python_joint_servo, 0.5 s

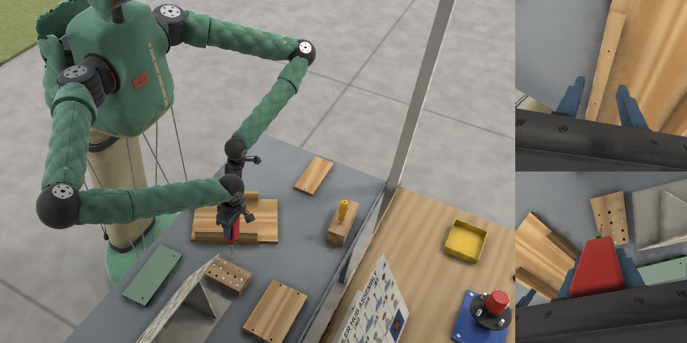R joints 97 55 -114 117 -95 72 62, 678 -274 255, 0 0 -100, -1 -100 0, 42. L joints 78 32 -114 124 63 -72 -53, 511 30 101, 0 0 -100, 48 -88 0, 45. Torso joints 852. Base. Camera 1259 -1173 1612, -34 62 -71, 87 49 2
right.servo_j([1.694, 0.966, -1.990, 2.034, -1.663, 1.254, 1.076])
right.gripper.move(0.042)
left.servo_j([1.358, 0.562, -1.983, 2.156, 1.099, -1.248, -0.931])
left.gripper.move(0.045)
torso.move(0.852)
base.move(0.000, 0.000, 0.000)

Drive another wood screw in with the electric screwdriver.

right.servo_j([1.694, 0.966, -1.989, 2.035, -1.663, 1.255, 1.077])
right.gripper.move(0.032)
left.servo_j([1.304, 0.540, -2.021, 2.091, 1.038, -1.202, -0.935])
